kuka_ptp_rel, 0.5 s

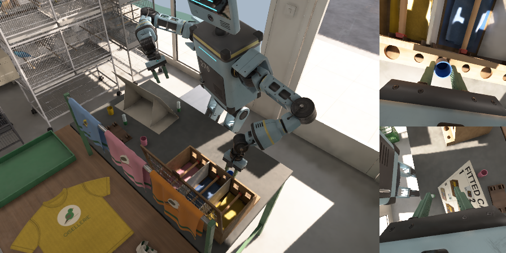R joints 118 52 -100 124 118 -61 -37, 348 -112 307, -11 51 -85, 98 22 0, 56. L joints 71 98 -94 122 62 -50 51, 290 502 74, 21 6 -98, 27 -96 0, 37. Torso joints 497. Base. Camera 880 1077 1242, -36 -60 -72, -86 51 0

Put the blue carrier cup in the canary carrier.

R: PTP_REL {A1 -0.02, A2 -0.04, A3 0.00, A4 -0.05, A5 0.01, A6 -0.01, A7 -0.02}
L: PTP_REL {A1 -0.09, A2 -0.73, A3 0.04, A4 -0.43, A5 -0.21, A6 -0.08, A7 0.38}
L: GRIP(32.7)
